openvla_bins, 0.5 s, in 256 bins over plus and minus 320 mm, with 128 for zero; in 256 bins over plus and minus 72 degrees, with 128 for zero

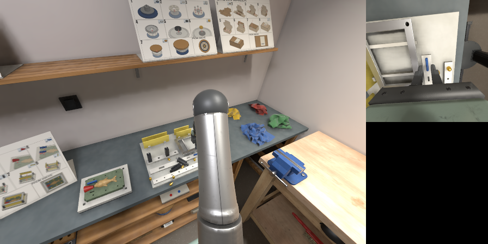R 93 169 896, 0 80 60, 41 55 -73, 20. Base. Camera 1604, 0 -80 -60

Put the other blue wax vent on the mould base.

129 129 129 128 128 128 46 128 128 128
